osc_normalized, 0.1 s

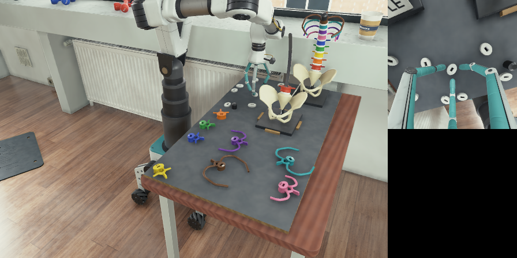R 390 114 779, 0 0 -100, -76 -66 0, 41, tips 0 -27 199, 23 14 200, -23 14 199. Base. Camera 816 -1170 1451, -43 71 -55, 87 50 -4

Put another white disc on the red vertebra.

[-0.002, 0.002, -0.019, -0.001, 0.003, 0.013, 0.53, 0.000, 0.000, 0.000, 0.000, 0.000, 0.000, 0.000, 0.000, 0.000, 0.000, 0.000, 0.000]
